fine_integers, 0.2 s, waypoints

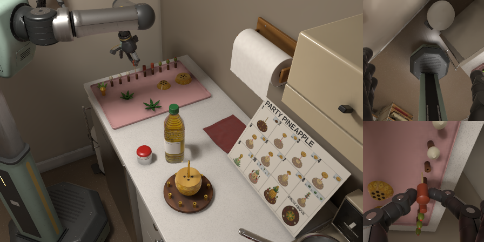R 530 -324 121, 19 -10 -98, 52 85 1, 12, tips 0 -16 144, 23 87 141, 0 13 146, -23 87 141. L 570 125 308, 0 0 -100, 0 -100 0, 126, tips 0 76 145, 23 -74 147, 0 -74 147, -23 -74 147. Base. Camera -814 -1051 1113, 69 24 -68, 33 -94 0
53036,-32384,12136,7932,28230,-730,1192,0,-1644,14425,2303,8656,14084,0,1319,14600,-2303,8700,14082,57039,12511,30828,-31404,3,41,12610,0,7575,14485,2303,-7409,14653,0,-7409,14653,-2303,-7409,14653,0,0,0

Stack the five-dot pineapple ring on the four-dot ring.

48417,-32987,12334,9299,27917,-945,29,0,-446,13926,2303,8056,14384,0,-450,13860,-2303,8200,14382,56987,12467,30840,-31408,0,13,12610,0,7576,14485,2303,-7410,14652,0,-7410,14652,-2303,-7410,14652,1,15,5
